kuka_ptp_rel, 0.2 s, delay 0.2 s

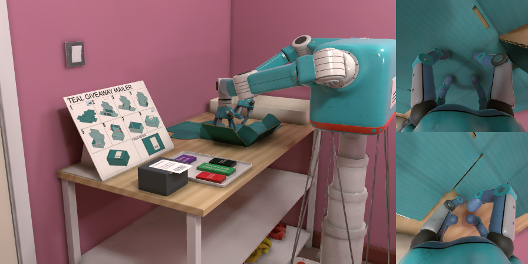R joints 86 44 -107 72 113 -47 39, 561 -215 13, 8 20 -98, 100 -6 7, 5, tips 0 1 123, 19 0 91, 0 19 91, -20 0 91. L joints 76 8 -70 46 74 -82 -41, 538 18 15, 0 0 -100, 4 100 0, 59, tips 0 37 123, 39 0 123, 0 -36 123, -36 0 123. Torso joints 436. Base. Camera -304 1642 535, 50 -82 -27, -86 -52 0

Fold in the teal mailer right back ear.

R: PTP_REL {A1 -2.65, A2 2.66, A3 3.74, A4 0.48, A5 5.15, A6 0.94, A7 -6.16}
R: GRIP(12.6)
R: SET_thumb({thumb_x 0.0, thumb_y -1.1, thumb_z 0.5})
L: PTP_REL {A1 0.13, A2 0.08, A3 0.05, A4 0.15, A5 0.05, A6 -0.15, A7 0.07}
L: GRIP(54.4)
L: SET_index({index_x -1.7, index_y 0.0, index_z 0.9})
L: SET_ring({ring_x -0.3, ring_y 0.0, ring_z -1.1})
SET_torso({t1 -1.4})
